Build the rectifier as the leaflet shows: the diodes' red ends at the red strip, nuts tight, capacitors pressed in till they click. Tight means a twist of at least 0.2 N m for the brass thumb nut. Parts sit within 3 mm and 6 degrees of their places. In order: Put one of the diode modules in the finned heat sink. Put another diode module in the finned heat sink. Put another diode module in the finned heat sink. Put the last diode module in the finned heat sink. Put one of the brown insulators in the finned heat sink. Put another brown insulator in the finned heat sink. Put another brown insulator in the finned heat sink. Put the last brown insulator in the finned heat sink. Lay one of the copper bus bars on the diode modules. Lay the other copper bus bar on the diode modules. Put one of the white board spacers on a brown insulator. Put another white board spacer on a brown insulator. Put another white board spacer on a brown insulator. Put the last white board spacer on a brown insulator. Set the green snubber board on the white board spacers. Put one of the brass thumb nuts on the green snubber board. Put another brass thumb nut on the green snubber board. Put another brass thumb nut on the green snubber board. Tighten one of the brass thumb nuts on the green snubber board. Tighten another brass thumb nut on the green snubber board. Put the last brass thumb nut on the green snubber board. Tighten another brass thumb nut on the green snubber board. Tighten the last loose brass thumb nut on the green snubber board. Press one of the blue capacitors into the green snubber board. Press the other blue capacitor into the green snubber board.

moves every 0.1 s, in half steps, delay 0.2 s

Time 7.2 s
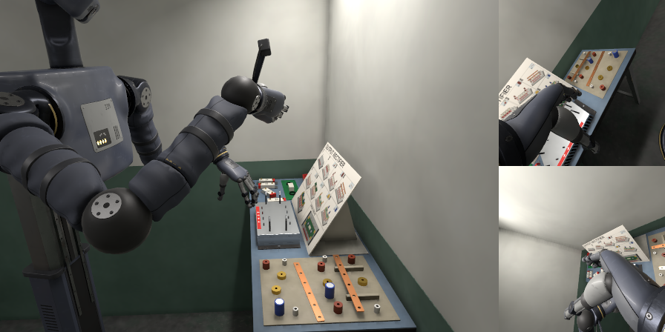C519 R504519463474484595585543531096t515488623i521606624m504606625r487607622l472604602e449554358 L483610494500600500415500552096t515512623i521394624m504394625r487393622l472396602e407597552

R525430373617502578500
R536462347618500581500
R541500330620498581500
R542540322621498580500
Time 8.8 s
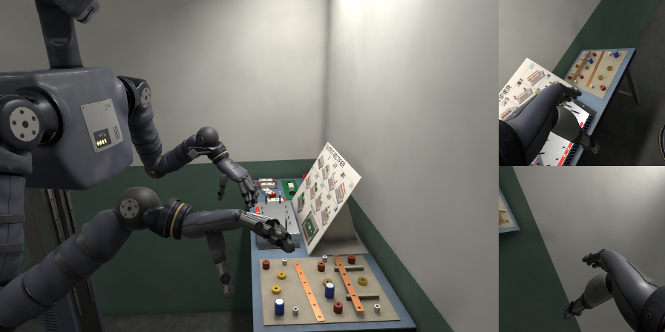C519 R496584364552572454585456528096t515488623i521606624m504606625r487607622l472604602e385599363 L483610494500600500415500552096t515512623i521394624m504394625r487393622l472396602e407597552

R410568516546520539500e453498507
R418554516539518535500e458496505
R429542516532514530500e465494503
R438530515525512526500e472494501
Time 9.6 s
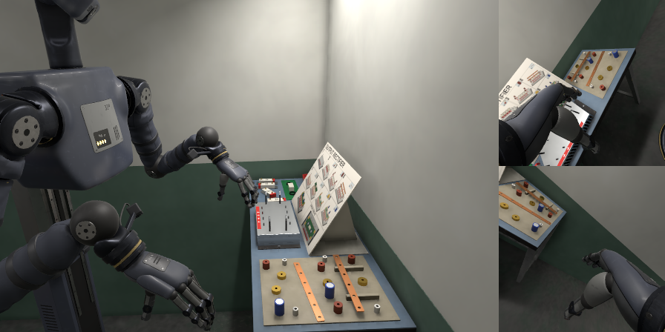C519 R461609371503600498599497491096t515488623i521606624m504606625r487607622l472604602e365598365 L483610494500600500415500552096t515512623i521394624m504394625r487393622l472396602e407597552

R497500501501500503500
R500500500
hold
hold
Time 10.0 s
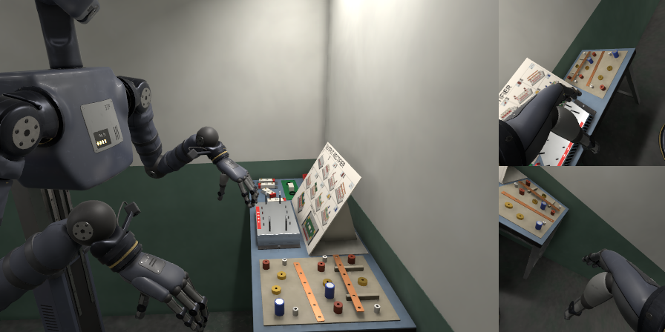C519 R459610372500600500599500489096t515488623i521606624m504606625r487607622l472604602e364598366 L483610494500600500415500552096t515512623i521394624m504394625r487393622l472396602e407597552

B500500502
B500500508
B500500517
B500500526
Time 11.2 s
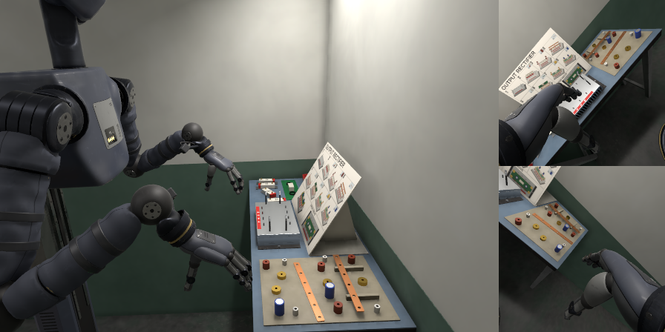C519 R481610399500600500598500519096t515488623i521606624m504606625r487607622l472604602e392598366 L468610524500600500403500525096t515512623i521394624m504394625r487393622l472396602e379597556

B500500578
B500500579
B500500580
R500500500 B500500581
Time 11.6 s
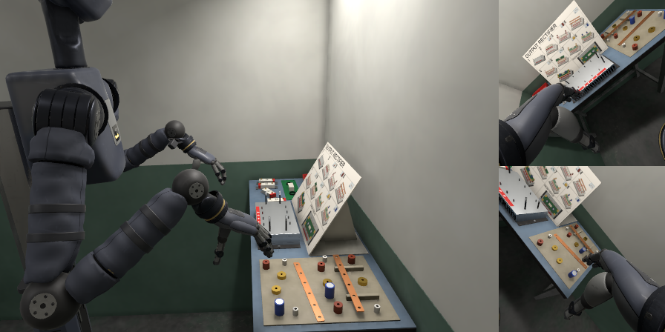C519 R491610422500600500592500539096t515488623i521606624m504606625r487607622l472604602e408598370 L453610541500600500400500504096t515512623i521394624m504394625r487393622l472396602e361597555

B500500581
B500500579
B500500577
B500500573
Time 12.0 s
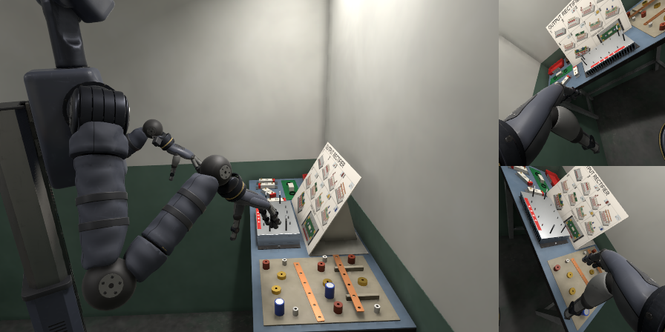C519 R497610451500600500580500560096t515488623i521606624m504606625r487607622l472604602e429598380 L430610557500600500402500479096t515512623i521394624m504394625r487393622l472396602e338597548

R500500500 B500500569
B500500565
B500500559
B500500553
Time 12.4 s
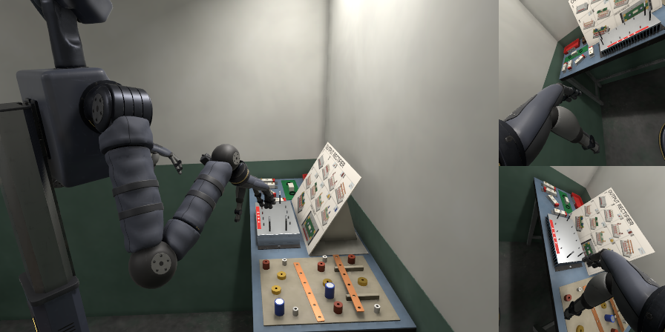C519 R495610480500600500563500578096t515488623i521606624m504606625r487607622l472604602e449598397 L405610567500600500410500456096t515512623i521394624m504394625r487393622l472396602e315597533

R500500498 B500500546
B500500539
L502500500 B500500531
B500500523
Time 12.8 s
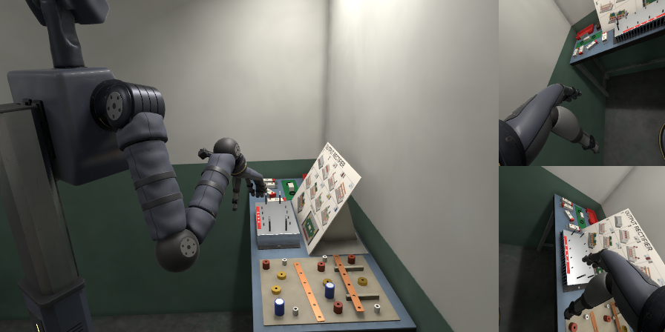C519 R491610496500600500552500586096t515488623i521606624m504606625r487607622l472604602e456598406 L390610569500600500417500445096t515512623i521394624m504394625r487393622l472396602e307597525

R502500498 B500500515
L502500498 B500500507
B505500501
B516500499
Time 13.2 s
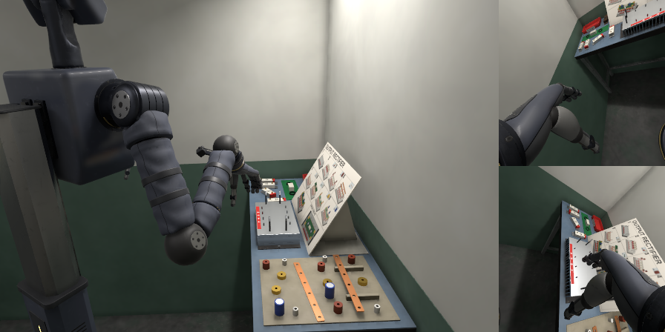C519 R489610503500600500546500589096t515488623i521606624m504606625r487607622l472604602e460598412 L383610570500600500421500439096t515512623i521394624m504394625r487393622l472396602e302597519

L502500504 B529500500
B540500500
B549500500
B557500500
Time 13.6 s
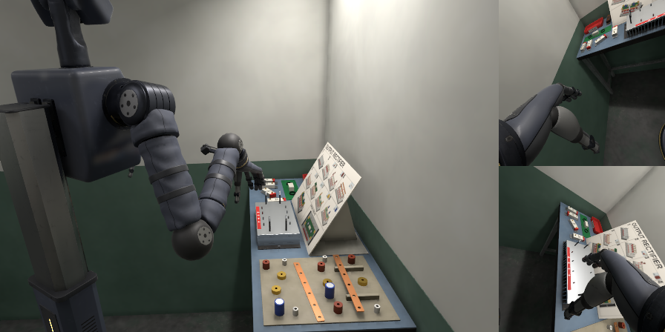C519 R493610509500600501546499589096t515488623i521606624m504606625r487607622l472604602e463598418 L388610576501600500421501439096t515512623i521394624m504394625r487393622l472396602e306597525

B561500500
B562500500
B560500500
B555500500
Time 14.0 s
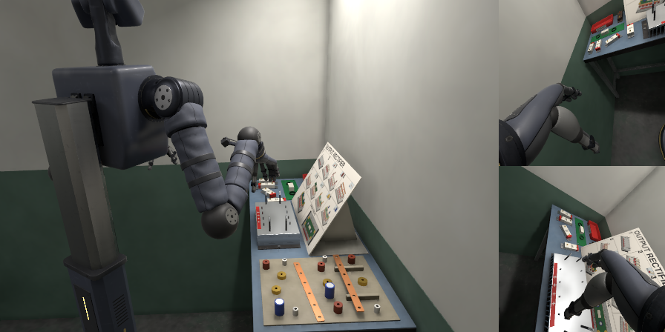C519 R507610532500600500546500589096t515488623i521606624m504606625r487607622l472604602e476598438 L402610599500600500421500439096t515512623i521394624m504394625r487393622l472396602e319597546

B548500500
B539500501
B528500501
B515500500
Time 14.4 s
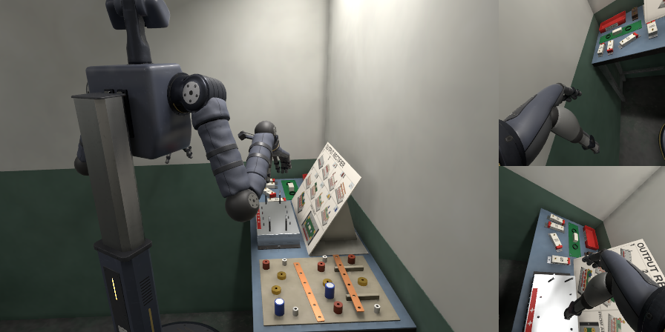C519 R520610552500600500546500589096t515488623i521606624m504606625r487607622l472604602e490598459 L415611619500600500421500439096t515512623i521394624m504394625r487393622l472396602e332597567

B504500497
B499500491
B499500482
B500500472
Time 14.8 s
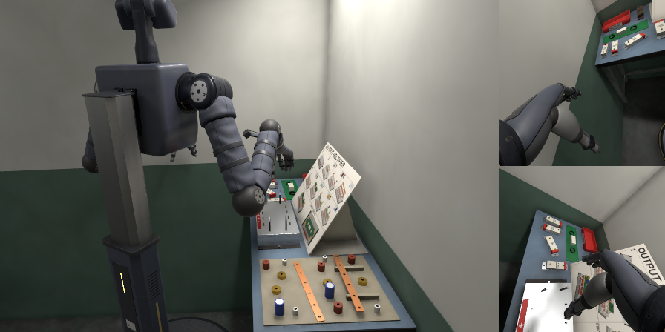C519 R523610555500600500547500588096t515488623i521606624m504606625r487607622l472604602e493598465 L418610623500600500420500440096t515512623i521394624m504394625r487393622l472396602e337597574

R504502502 L506502504 B500500463
B500500455
B500500448
B500500441
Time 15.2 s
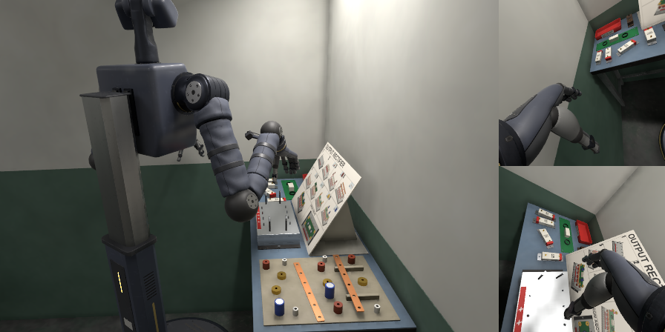C519 R527610545500600500555500584096t515488623i521606624m504606625r487607622l472604602e490598459 L429611623500600500415500447096t515512623i521394624m504394625r487393622l472396602e341598579

R499500496 B500500435
B500500430
B500500426
R500500500500502500500 L502500499 B500500423
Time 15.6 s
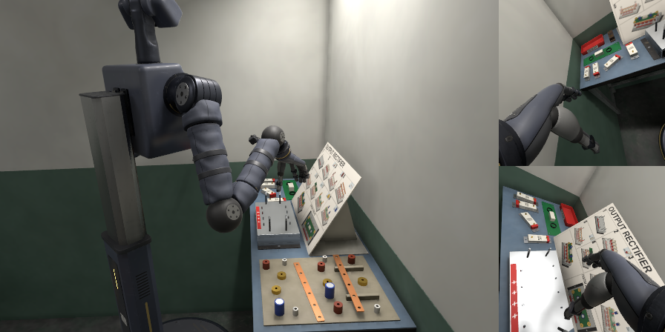C519 R531610519500600500571500570096t515488623i521606624m504606625r487607622l472604602e475598442 L452610616500600500406500467096t515512623i521394624m504394625r487393622l472396602e359598594

B500500421
B500500420
B500500421
B500500423
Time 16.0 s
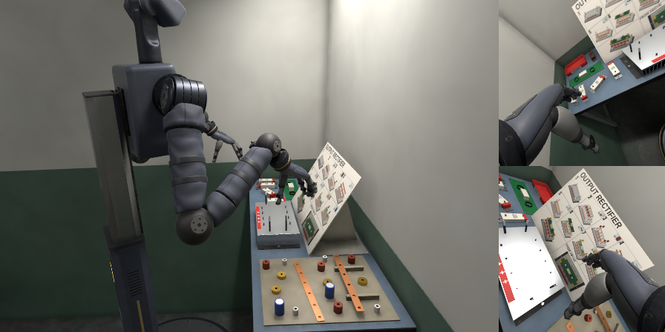C519 R529610490500600500587500550096t515488623i521606624m504606625r487607622l472604602e456598429 L476610603500600500400500491096t515512623i521394624m504394625r487393622l472396602e381598604

B500500426
B500500429
B500500434
B500500440
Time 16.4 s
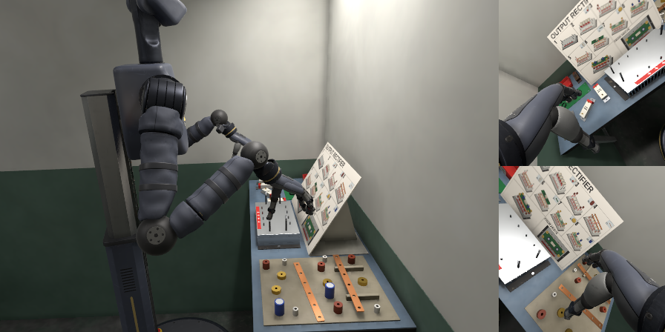C519 R521610464500600500596500529096t515488623i521606624m504606625r487607622l472604602e436598421 L495610586500600500401500514096t515512623i521394624m504394625r487393622l472396602e402598609

B500500447
L499500502 B500500454
B500500462
L499500502 B500500471
